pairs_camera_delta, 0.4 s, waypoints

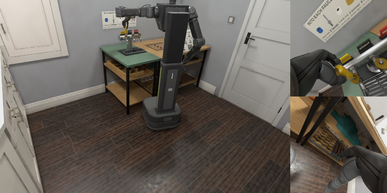R 479 -352 2153, 15 84 52, -40 -43 81, 81, tips 13 -10 103, 18 89 104, 3 90 105, -11 90 102, -24 88 86. L -238 -857 2088, -4 84 54, 68 42 -59, 25, tips 13 -20 105, 20 -57 106, 5 -58 106, -8 -34 55, -18 -33 50. Base. Camera 1515, 5 -84 -55

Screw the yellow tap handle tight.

R: position x=+0 y=+0 z=+0 rotation rx=+0.0 ry=+0.0 rz=+0.1 thumb thumb_x=+0 thumb_y=+0 thumb_z=+0 index index_x=+0 index_y=+0 index_z=+0 middle middle_x=+0 middle_y=+0 middle_z=+0 ring ring_x=+0 ring_y=+0 ring_z=+0 little little_x=+0 little_y=+0 little_z=+0 | L: position x=+1 y=+1 z=+0 rotation rx=-1.2 ry=+19.3 rz=+12.5 grip=-17 thumb thumb_x=+1 thumb_y=-15 thumb_z=-4 index index_x=-1 index_y=+9 index_z=-2 middle middle_x=+0 middle_y=+7 middle_z=-2 ring ring_x=+0 ring_y=+0 ring_z=-2 little little_x=+0 little_y=+0 little_z=+0 | base forward=+0 left=+0 turn_left=+0.0
